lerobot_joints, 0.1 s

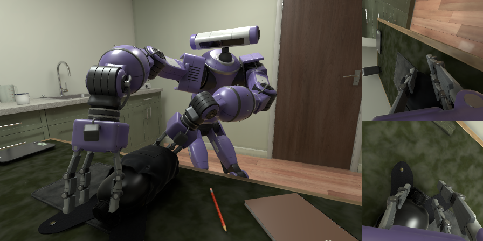R joints -55 143 53 33 -50 60 3, 718 -615 82, 23 -19 -95, -38 -92 9, 66. L joints 113 -2 -60 49 -79 67 -127, 464 -443 58, -39 -58 -71, 6 76 -65, 35. Torso joints 292. Camera 1130 -546 329, -94 28 -22, 29 96 -3
{"right_j1.pos": -55.1, "right_j2.pos": 142.7, "right_j3.pos": 53.1, "right_j4.pos": 33.2, "right_j5.pos": -50.4, "right_j6.pos": 60.0, "right_j7.pos": 3.1, "right_grip.pos": 52, "left_j1.pos": 112.6, "left_j2.pos": -1.7, "left_j3.pos": -60.5, "left_j4.pos": 49.3, "left_j5.pos": -79.1, "left_j6.pos": 67.5, "left_j7.pos": -127.5, "left_grip.pos": 27, "t1.pos": 292.4}

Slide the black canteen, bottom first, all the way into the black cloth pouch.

{"right_j1.pos": -56.8, "right_j2.pos": 143.1, "right_j3.pos": 53.5, "right_j4.pos": 32.7, "right_j5.pos": -49.3, "right_j6.pos": 60.0, "right_j7.pos": 0.5, "right_grip.pos": 52, "left_j1.pos": 112.6, "left_j2.pos": -1.7, "left_j3.pos": -60.5, "left_j4.pos": 49.4, "left_j5.pos": -79.1, "left_j6.pos": 67.5, "left_j7.pos": -127.5, "left_grip.pos": 27, "t1.pos": 292.4}
